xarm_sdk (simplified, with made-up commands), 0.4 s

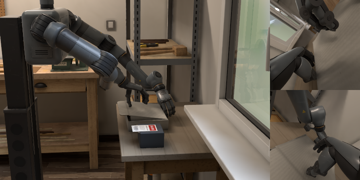R 477 111 106, 15 4 -99, 94 31 16, 64, tips 17 7 124, 27 87 125, 6 87 125, -16 87 121. L 640 121 37, 28 -12 -95, -20 96 -18, 27, tips 17 -25 124, 25 -68 125, 6 -69 125, -15 -69 121. Base. Camera 446 -1736 699, 1 96 -27, 100 -1 0
right.set_servo_cartesian([477.1, 111.2, 106.3, 170.9, 0.5, 108.0])
right.set_gripper_position(566)
right.move_thumb(16.5, 6.5, 123.9)
right.move_index(27.2, 86.7, 125.1)
right.move_middle(5.6, 87.2, 124.8)
right.move_ring(-16.2, 87.1, 121.2)
left.set_servo_cartesian([640.3, 120.9, 36.6, -169.4, 14.4, -165.3])
left.set_gripper_position(236)
left.move_thumb(17.1, -25.4, 123.9)
left.move_index(25.5, -68.3, 125.0)
left.move_middle(5.6, -68.8, 124.9)
left.move_ring(-14.5, -68.7, 121.1)
base.move(0.0, 0.0, 0.0)

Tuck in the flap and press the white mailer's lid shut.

right.set_servo_cartesian([464.7, 114.4, 102.4, 182.1, 0.2, 104.3])
right.set_gripper_position(850)
right.move_thumb(18.0, -19.9, 118.6)
right.move_index(28.6, 106.0, 123.3)
right.move_middle(5.6, 107.3, 124.4)
right.move_ring(-17.6, 106.3, 121.3)
left.set_servo_cartesian([640.2, 120.6, 35.7, -169.2, 14.5, -165.1])
left.move_thumb(17.8, -24.9, 123.3)
left.move_index(25.4, -67.9, 125.1)
left.move_ring(-14.7, -68.8, 121.1)
base.move(0.1, 0.0, 0.0)
